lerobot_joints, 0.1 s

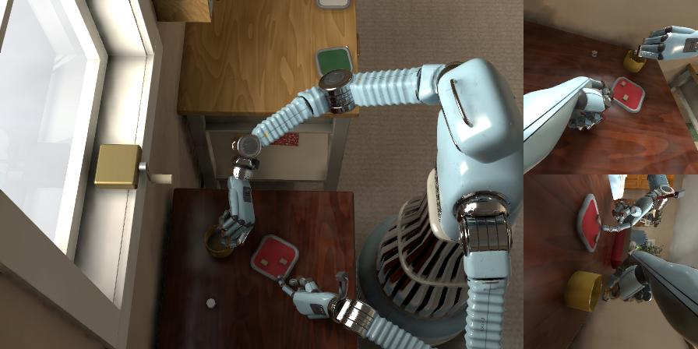R joints 67 27 -50 60 -64 45 51, 663 107 839, 74 33 -59, -43 90 -2, 0, tips 16 71 127, 17 104 128, 7 68 76, -9 63 66, -21 61 58. L joints -2 61 0 124 71 -54 64, 436 208 809, -21 -79 -58, -89 -9 45, 0, tips 34 -119 85, 32 -167 127, 6 -63 69, -9 -58 63, -21 -58 57. Torso joints 311. Camera 495 673 2424, 4 -43 -90, -100 -4 -3
{"right_j1.pos": 67.0, "right_j2.pos": 27.5, "right_j3.pos": -49.8, "right_j4.pos": 59.9, "right_j5.pos": -63.8, "right_j6.pos": 45.4, "right_j7.pos": 51.3, "right_grip.pos": 0, "right_thumb_x.pos": 16.2, "right_thumb_y.pos": 71.5, "right_thumb_z.pos": 126.9, "right_index_x.pos": 16.7, "right_index_y.pos": 104.3, "right_index_z.pos": 127.5, "right_middle_x.pos": 6.7, "right_middle_y.pos": 68.2, "right_middle_z.pos": 75.7, "right_ring_x.pos": -9.2, "right_ring_y.pos": 62.7, "right_ring_z.pos": 66.3, "right_little_x.pos": -20.7, "right_little_y.pos": 60.7, "right_little_z.pos": 57.8, "left_j1.pos": -2.1, "left_j2.pos": 60.9, "left_j3.pos": 0.4, "left_j4.pos": 124.4, "left_j5.pos": 70.8, "left_j6.pos": -54.4, "left_j7.pos": 64.2, "left_grip.pos": 0, "left_thumb_x.pos": 34.3, "left_thumb_y.pos": -119.1, "left_thumb_z.pos": 85.3, "left_index_x.pos": 31.7, "left_index_y.pos": -166.9, "left_index_z.pos": 126.9, "left_middle_x.pos": 5.6, "left_middle_y.pos": -62.7, "left_middle_z.pos": 69.0, "left_ring_x.pos": -9.0, "left_ring_y.pos": -57.8, "left_ring_z.pos": 62.7, "left_little_x.pos": -21.1, "left_little_y.pos": -58.0, "left_little_z.pos": 56.7, "t1.pos": 311.2}

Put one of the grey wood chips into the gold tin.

{"right_j1.pos": 67.3, "right_j2.pos": 25.9, "right_j3.pos": -49.7, "right_j4.pos": 56.7, "right_j5.pos": -64.1, "right_j6.pos": 43.8, "right_j7.pos": 50.9, "right_grip.pos": 0, "right_thumb_x.pos": 16.3, "right_thumb_y.pos": 73.6, "right_thumb_z.pos": 126.6, "right_index_x.pos": 17.1, "right_index_y.pos": 100.6, "right_index_z.pos": 126.8, "right_middle_x.pos": 6.8, "right_middle_y.pos": 68.0, "right_middle_z.pos": 75.3, "right_ring_x.pos": -10.0, "right_ring_y.pos": 62.7, "right_ring_z.pos": 66.7, "right_little_x.pos": -19.8, "right_little_y.pos": 60.6, "right_little_z.pos": 57.6, "left_j1.pos": -1.5, "left_j2.pos": 61.1, "left_j3.pos": 0.0, "left_j4.pos": 124.1, "left_j5.pos": 71.0, "left_j6.pos": -55.2, "left_j7.pos": 64.7, "left_grip.pos": 0, "left_thumb_x.pos": 34.6, "left_thumb_y.pos": -119.5, "left_thumb_z.pos": 85.2, "left_index_x.pos": 28.5, "left_index_y.pos": -168.1, "left_index_z.pos": 126.5, "left_middle_x.pos": 5.6, "left_middle_y.pos": -62.7, "left_middle_z.pos": 68.9, "left_ring_x.pos": -9.2, "left_ring_y.pos": -57.8, "left_ring_z.pos": 63.0, "left_little_x.pos": -20.5, "left_little_y.pos": -58.0, "left_little_z.pos": 56.5, "t1.pos": 311.0}
